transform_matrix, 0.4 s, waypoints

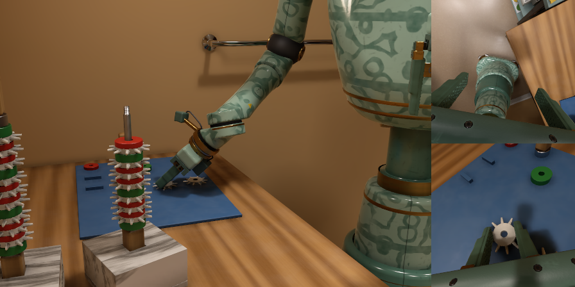R 91 -537 25, 0 -71 -71, -100 0 0, 35. L 349 4 282, 0 0 -100, -1 -100 0, 110. Base. Camera 977 -145 393, -92 -28 -28, -29 96 1
right matrix: -0.002 -1.000 -0.002 0.091 -0.707 0.003 -0.707 -0.537 0.707 0.001 -0.707 0.025; gripper: 0.035
left matrix: 1.000 -0.008 0.000 0.349 -0.008 -1.000 0.002 0.004 0.000 -0.002 -1.000 0.282; gripper: 0.110
base: 0.000 0.000 0.000

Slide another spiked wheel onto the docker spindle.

right matrix: 0.017 -1.000 0.015 0.099 -0.707 -0.023 -0.706 -0.535 0.707 0.001 -0.708 0.045; gripper: 0.000
left matrix: 1.000 -0.008 0.001 0.349 -0.008 -1.000 0.002 0.004 0.001 -0.002 -1.000 0.282
base: 0.000 0.000 -0.001
